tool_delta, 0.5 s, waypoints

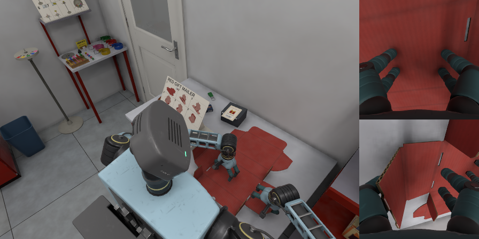R 287 939 430, -5 93 37, -73 -28 62, 70, tips 18 -43 131, 19 43 131, -19 43 131, -19 -44 131. L 150 974 602, 0 100 0, -59 0 81, 70, tips 18 43 131, 19 -44 131, -19 -43 131, -19 43 131. Base. Camera 991, -6 70 71, 100 8 0

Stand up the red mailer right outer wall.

R486571473519500500501t501500499i500500500m500500500r500501500 L503501509500500501499t501500500i500501500m500500500r500499500 B500500499
